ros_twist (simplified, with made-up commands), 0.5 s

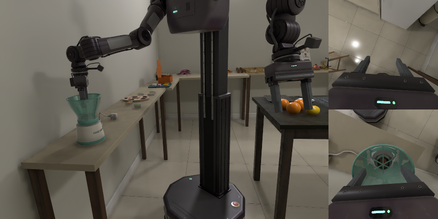R 601 -151 184, 0 1 -100, 42 91 1, 101. L 293 578 216, 19 29 -94, 85 -53 1, 76. Base. Camera 909 791 383, -60 -75 -26, -77 64 -6

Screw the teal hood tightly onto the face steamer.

right_twist: {linear: {x: 0.002, y: -0.001, z: 0.002}, angular: {x: 0.00, y: 0.01, z: 0.00}}
right_gripper: {position: 0.063}
left_twist: {linear: {x: 0.001, y: -0.001, z: 0.000}, angular: {x: 0.00, y: 0.00, z: 0.00}}
left_gripper: {position: 0.076}
cmd_vel: {linear: {x: 0.000, y: 0.000}, angular: {z: -0.002}}
